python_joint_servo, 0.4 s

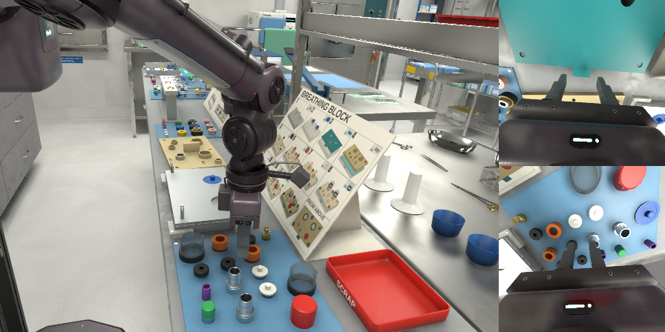R joints 98 58 -124 99 -62 0 -34, 455 -324 931, 0 1 -100, -29 -96 -1, 27. L joints 90 29 -124 57 -61 18 -57, 601 292 918, 0 0 -100, 0 -100 0, 56. Torso joints 835. Base. Camera 297 -837 1321, 27 87 -40, 96 -28 6
right.servo_j([1.712, 1.013, -2.168, 1.729, -1.082, 0.003, -0.587])
right.gripper.move(0.027)
left.servo_j([1.578, 0.500, -2.168, 0.990, -1.060, 0.316, -1.000])
left.gripper.move(0.056)
torso.move(0.835)
base.move(0.000, 0.000, 0.000)

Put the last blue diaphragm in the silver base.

right.servo_j([1.698, 1.193, -2.159, 1.566, -1.095, 0.043, -0.993])
left.servo_j([1.579, 0.499, -2.168, 0.990, -1.062, 0.317, -1.000])
torso.move(0.834)
